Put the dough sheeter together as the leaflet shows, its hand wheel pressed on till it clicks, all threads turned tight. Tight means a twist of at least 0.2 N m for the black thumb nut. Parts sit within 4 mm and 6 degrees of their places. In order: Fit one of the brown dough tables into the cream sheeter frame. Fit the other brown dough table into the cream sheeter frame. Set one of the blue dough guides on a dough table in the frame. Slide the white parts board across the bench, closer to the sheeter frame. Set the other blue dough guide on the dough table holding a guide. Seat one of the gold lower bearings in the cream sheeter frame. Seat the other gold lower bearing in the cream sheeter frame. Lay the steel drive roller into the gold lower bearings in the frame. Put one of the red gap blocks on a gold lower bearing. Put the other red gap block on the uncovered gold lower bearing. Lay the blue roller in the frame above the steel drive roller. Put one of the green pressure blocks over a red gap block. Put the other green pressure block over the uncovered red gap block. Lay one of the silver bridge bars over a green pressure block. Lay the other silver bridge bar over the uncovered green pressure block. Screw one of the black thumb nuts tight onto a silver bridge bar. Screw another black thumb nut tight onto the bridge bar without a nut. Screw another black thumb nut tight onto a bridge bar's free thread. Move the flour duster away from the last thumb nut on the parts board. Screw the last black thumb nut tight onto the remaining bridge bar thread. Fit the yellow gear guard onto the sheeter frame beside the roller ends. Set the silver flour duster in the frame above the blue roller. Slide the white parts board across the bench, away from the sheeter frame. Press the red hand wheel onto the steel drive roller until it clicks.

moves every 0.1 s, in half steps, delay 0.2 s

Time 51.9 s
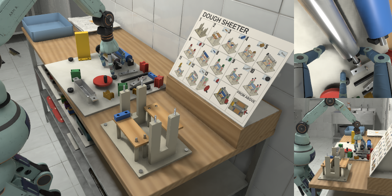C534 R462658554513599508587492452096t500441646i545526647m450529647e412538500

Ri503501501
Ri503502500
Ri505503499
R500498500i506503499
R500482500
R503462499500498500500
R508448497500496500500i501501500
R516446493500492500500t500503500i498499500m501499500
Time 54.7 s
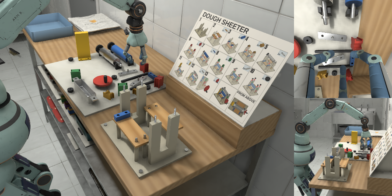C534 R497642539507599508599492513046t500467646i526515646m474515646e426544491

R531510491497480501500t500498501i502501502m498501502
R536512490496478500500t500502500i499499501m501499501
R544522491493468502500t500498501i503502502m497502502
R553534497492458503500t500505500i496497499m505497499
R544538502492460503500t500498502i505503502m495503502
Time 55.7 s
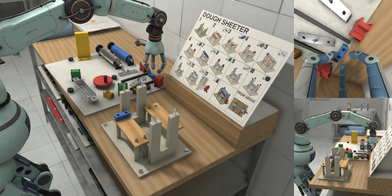C534 R514652536501600500582499557037t500473647i523513647m477513646e439569494

hold
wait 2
R498516499
R498534499
R500536500
R500526500499500497500
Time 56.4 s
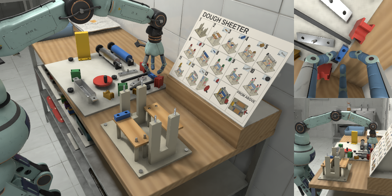C534 R513657536501600501582499557038t500473647i523513647m477513647e440571495

R500514500
R500504500
hold
Rt500506500i496498500m504498500
hold
Rt500506500i496498500m504498500
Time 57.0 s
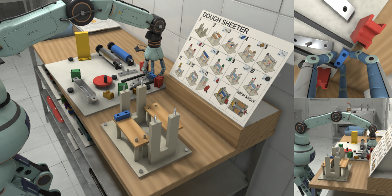C534 R513659536502600500582498557037t500474647i523513647m477513647e440572495

Rt500506500i496497500m504498500
Rt500506500i496497500m504497500
Rt500500499i500499500m505497500
hold
Ri500500499m506496499
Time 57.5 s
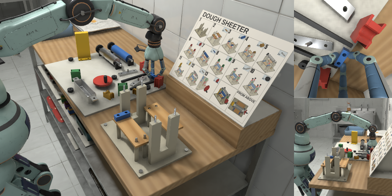C534 R513659536502600500582498557026t500480648i519511647m482511647e440572495

Rt500502499i498499499m502498499
Rt500506498i494497497m504497497
Rt500510497i490494496m508495496
Rm508494495
Rt500509497m507493496
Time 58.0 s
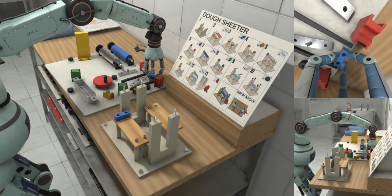C534 R513659536502600500582498557021t500480646i515510645m486510646e440572495

Ri497495498
Ri495495497m506494496
hold
hold
R500480500
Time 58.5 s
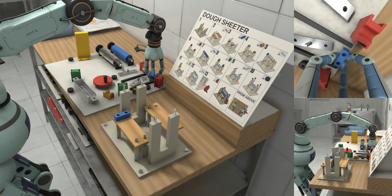C534 R513659536502600500582498557018t500480647i513509645m488509645e440572495

R499458497500498500500
R498440484500494500500
R497430469499488502500
R498430444499480502500
R499434420499472502500
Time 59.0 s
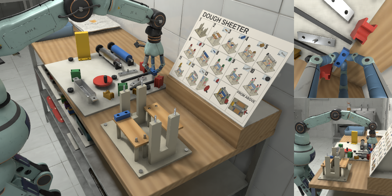C534 R513649534502600500581498559017t500480647i512509644m489509645e438564492

R503440398499468502500
R506444384499464502500
R506450378499462502500
R506454378497462501500
R506454378497462501500
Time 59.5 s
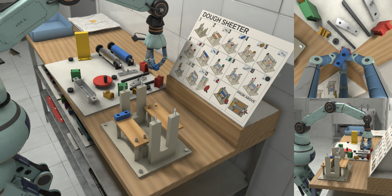C534 R514633508501600500560499580017t500480647i512509644m489509645e434546478

R506456378497462501500
R507456376497462501500
R507458376497462501500
R503460375497460501500
R498466377497460501500
